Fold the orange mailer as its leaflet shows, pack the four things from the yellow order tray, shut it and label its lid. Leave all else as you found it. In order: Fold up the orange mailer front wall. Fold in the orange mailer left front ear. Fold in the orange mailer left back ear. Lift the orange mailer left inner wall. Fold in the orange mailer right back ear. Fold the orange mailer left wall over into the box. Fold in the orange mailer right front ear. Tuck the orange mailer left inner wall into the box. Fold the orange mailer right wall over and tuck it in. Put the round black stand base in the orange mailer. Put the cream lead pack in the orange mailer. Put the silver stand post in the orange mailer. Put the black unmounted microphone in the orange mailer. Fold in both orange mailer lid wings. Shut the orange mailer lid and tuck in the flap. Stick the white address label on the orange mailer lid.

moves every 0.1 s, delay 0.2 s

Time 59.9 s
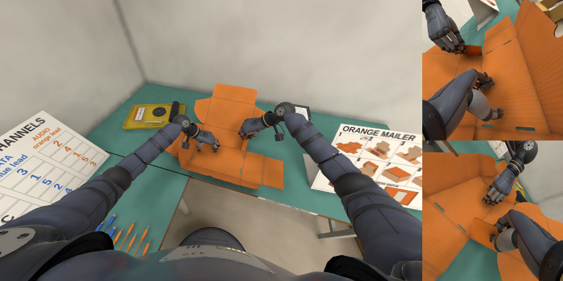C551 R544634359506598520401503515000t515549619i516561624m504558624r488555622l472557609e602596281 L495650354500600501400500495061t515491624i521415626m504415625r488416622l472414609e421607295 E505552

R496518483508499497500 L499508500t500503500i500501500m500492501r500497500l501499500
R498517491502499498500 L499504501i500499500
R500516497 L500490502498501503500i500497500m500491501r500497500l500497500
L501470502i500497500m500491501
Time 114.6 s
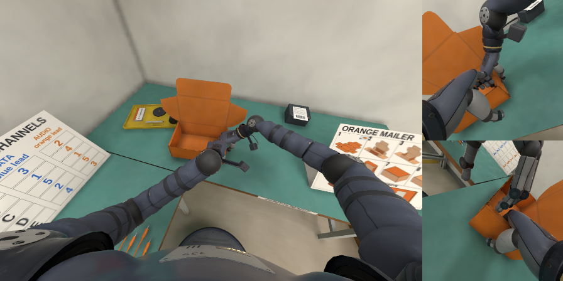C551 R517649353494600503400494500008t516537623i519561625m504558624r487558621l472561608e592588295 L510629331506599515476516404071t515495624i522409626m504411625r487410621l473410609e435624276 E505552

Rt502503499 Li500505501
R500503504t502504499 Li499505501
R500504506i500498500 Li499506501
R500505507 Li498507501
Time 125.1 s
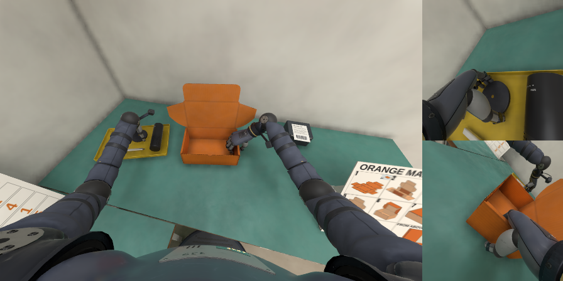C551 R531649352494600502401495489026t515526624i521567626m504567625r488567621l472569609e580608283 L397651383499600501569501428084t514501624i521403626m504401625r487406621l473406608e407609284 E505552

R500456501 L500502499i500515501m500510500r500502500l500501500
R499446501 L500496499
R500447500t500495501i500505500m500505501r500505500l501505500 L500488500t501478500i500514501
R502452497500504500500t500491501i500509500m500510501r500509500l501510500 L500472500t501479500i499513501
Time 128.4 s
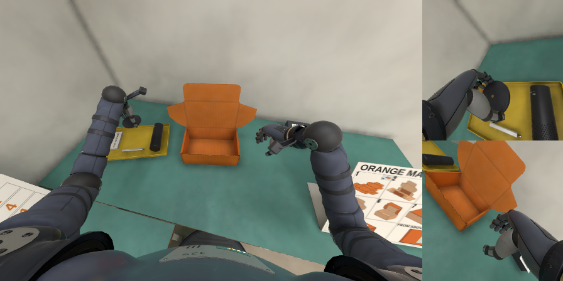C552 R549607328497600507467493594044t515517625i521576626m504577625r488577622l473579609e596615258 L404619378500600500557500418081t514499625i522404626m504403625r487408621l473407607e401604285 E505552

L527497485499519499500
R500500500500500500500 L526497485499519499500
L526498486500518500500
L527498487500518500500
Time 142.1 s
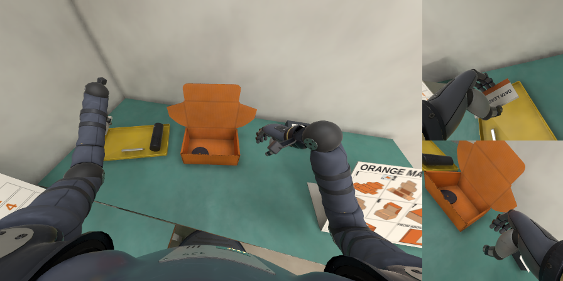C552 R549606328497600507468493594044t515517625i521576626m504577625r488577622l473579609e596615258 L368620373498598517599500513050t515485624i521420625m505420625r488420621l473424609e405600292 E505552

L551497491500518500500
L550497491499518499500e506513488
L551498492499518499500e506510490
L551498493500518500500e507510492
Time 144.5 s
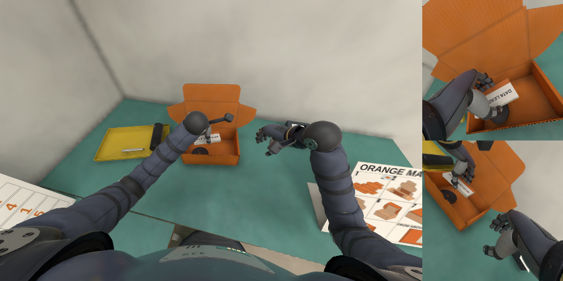C552 R549607328497600507468493594044t515517625i521576626m504577625r488577622l473579609e596615258 L502619351517599501508500400050t515485624i521420625m505420625r488420621l473424609e434611294 E505552

L508532500e494505493
L499539500e495514483
L498539499e498516481
L499539500
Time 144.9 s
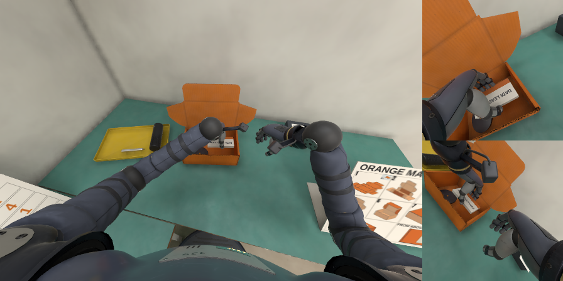C552 R549607328497600507468493594044t515517625i521576626m504577625r488577622l473579609e596615258 L512629350517599499496500400050t516485624i521420625m504420626r488421621l473424609e433611293 E505552

L500538500
L500530500t500482497
L499520500
L499510500
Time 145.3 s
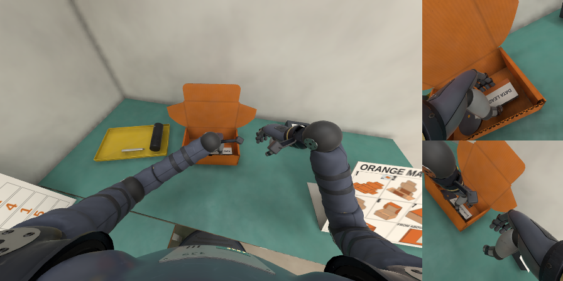C552 R549606328497600507468493594044t515517625i521576626m504577625r488577622l473579609e596615258 L512646350518598499496500400050t516485624i521420625m504420626r487421621l473424609e432616287 E505552

hold
Lt500483497i500509499m501504499r500502500l499502501
Lt499483497
L500500501500500500500
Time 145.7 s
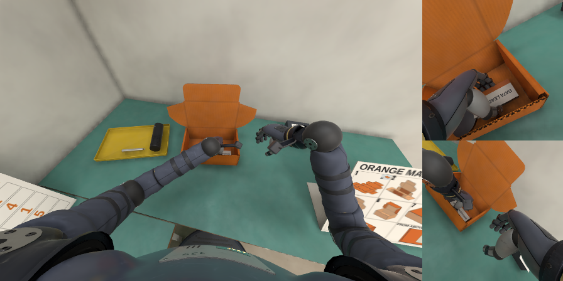C551 R549606328497600507468493594044t515517625i521576626m504577625r488577622l473579609e596615259 L512649350518598500496501400050t516485624i521420625m504420626r488421621l473423609e432616287 E505552

Ll500501500
hold
hold
L500500500
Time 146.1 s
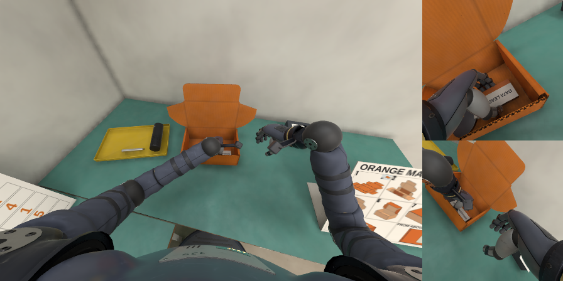C552 R549606328497600507468493594044t515517625i521576626m504577625r488577622l473579609e596615258 L512648350518598500496501400050t516485624i521421625m504421625r487421621l473423609e432616287 E505552

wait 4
Lt499492499i500504500m500502500r500501500
Lt500501500i500499500m500499500r500499500l500499500
Lt500502500i500498500m500498500r500498500l500498500
Lt500502500i500497500m500497500r500497500l500497500
Lt500503500i500496500m500496500r500496500l500496500
Lt500507500i500494500m500494500r500493500l500490500
Lt500506500l500491500
Lt499504500
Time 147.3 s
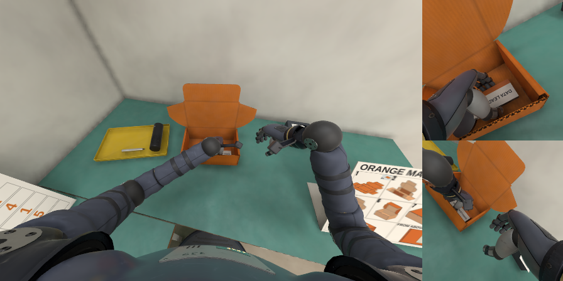C552 R549606328497600507468493594044t515517625i521576626m504577625r488577622l473579609e596615258 L512649350518598500496501400060t516490624i521415626m504415626r487416621l473416610e432616287 E505552

Lt499501500
hold
L500490500
L499476499499500501500
L499465499
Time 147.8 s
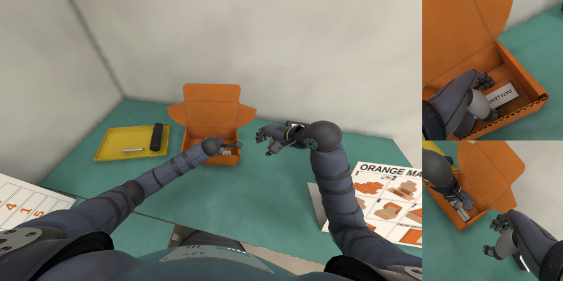C552 R549606328497600507468493594044t515517625i521576626m504577625r488577622l473579609e596615258 L512648350518598500496500400067t515494624i521412626m504413625r487412621l473410609e432616287 E505552

L500461499500500500500
L501460500
L500460500t500499500i500501500m500501500r500501500e505487516
L486468501499499501500t500490500i500509500m500509500r500510500l500508500
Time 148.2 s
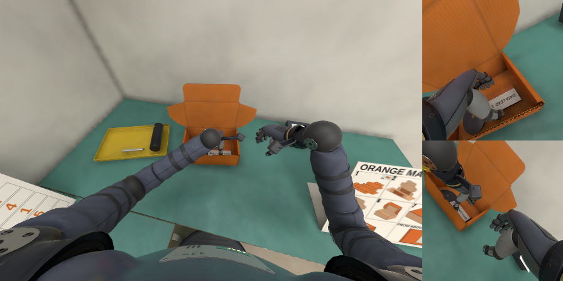C552 R549606328497600507468493594044t515517625i521576626m504577625r488577622l473579609e596615258 L512633350518598500496500400067t515494624i521412626m504413625r487412621l473410609e434613292 E505552

L465482502499499502500t500488500i500512500m500512500r500513500l500511500
L451491503500499502500t500488500i500512500m500512500r500512500l499510500
L447493503500498502500t500497500i499502500m500501500r500505500
L448494502500498502500t501485498i499508499m500504499r500502500l500503500
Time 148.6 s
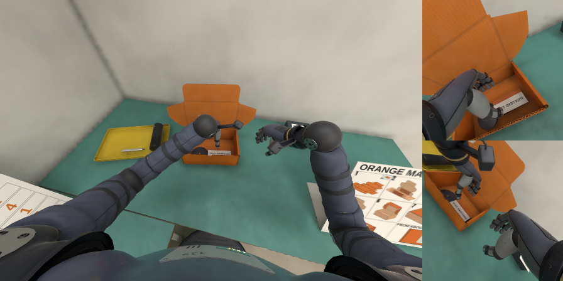C552 R549607328497600507468493594044t515517625i521576626m504577625r488577622l473579609e595615258 L502621351516599499497500400048t515485624i521422626m504422626r487423621l473420609e425609293 E505552

L449493502499498502500t500501500i500501500m500501500e461491491
L449494503499498503500t501490498i500508499m500506499e461489490
L449494504500498503500t499504500i500499500m500501500l500501500e463488487
L449496503500498502500t500502500
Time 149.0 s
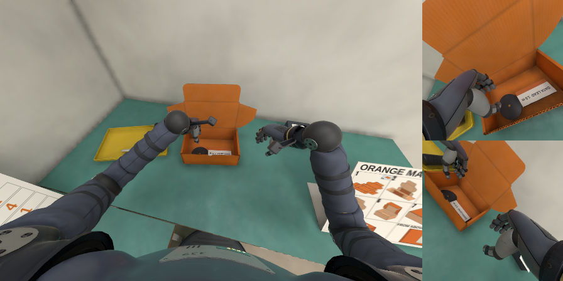C552 R549606328497600507468493594044t515517625i521576626m504577625r488577622l473579609e596615258 L479618352513599500500500400035t515477624i521428625m504426625r487426621l473424609e408606289 E505552

L448497502500498502500
L448498502500499503500t500502501
L449499503500499503500
L449500503499498502500
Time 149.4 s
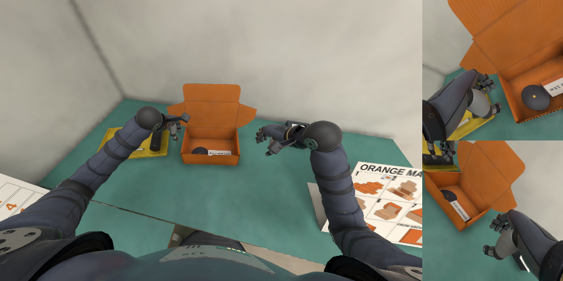C552 R549606328497600507468493594044t515517625i521576626m504577625r488577622l473579609e596615258 L456617353509600500503500400037t515479624i521427625m504427625r487426621l473425609e393600280 E505552

L448501503499498502500
L448501503500498502500
L448501503500498503500
L448502503500498503500
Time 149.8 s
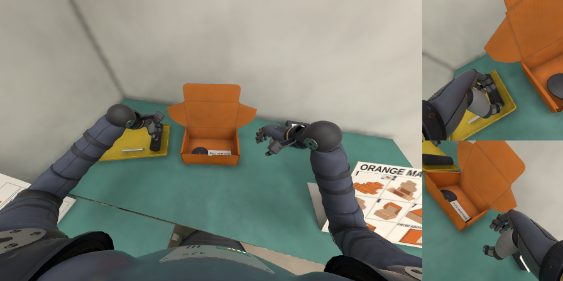C552 R549606328497600507468493594044t515517625i521576626m504577625r488577622l473579609e596615258 L433617355506600500505499400037t515479624i521427625m504427625r487426621l473425609e380593270 E505552

L449504503500498502500
L449505502500498502500
L449505502500498503500
L462504502
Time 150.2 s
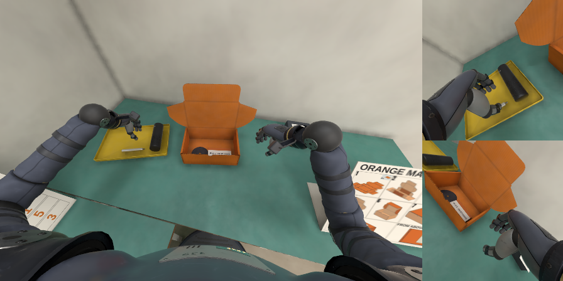C552 R549606328497600507468493594044t515517625i521576626m504577625r488577622l473579609e596615258 L410618356502600500508499400037t515479624i521427625m504427625r487426621l473425609e371584261 E505552

L484502501
hold
hold
hold
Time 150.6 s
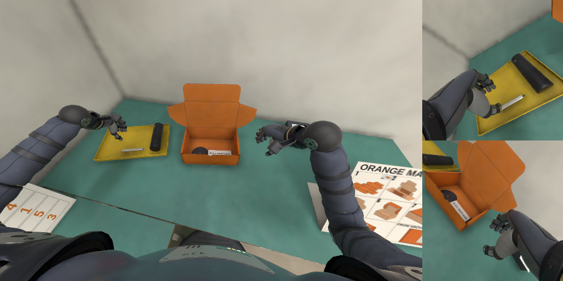C552 R549606328497600507468493594044t515517625i521576626m504577625r488577622l473579609e596615258 L397620357500600500509500400037t515479624i521427625m504427625r487426621l473425609e369580258 E505552

hold
L500517500
L500534500
L500541500
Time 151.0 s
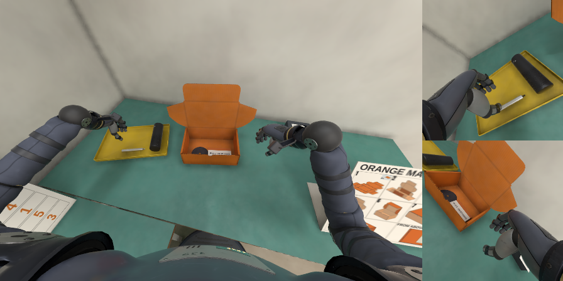C552 R549606328497600507468493594044t515517625i521576626m504577625r488577622l473579609e596615258 L397620357500600500510500400037t515479624i521427625m504427625r487426621l473425609e369582258 E505552

L500540500
L500540499
L500538499t500495500i500503500m500504500r500504500l500503500
L500531500i500504500l500504500
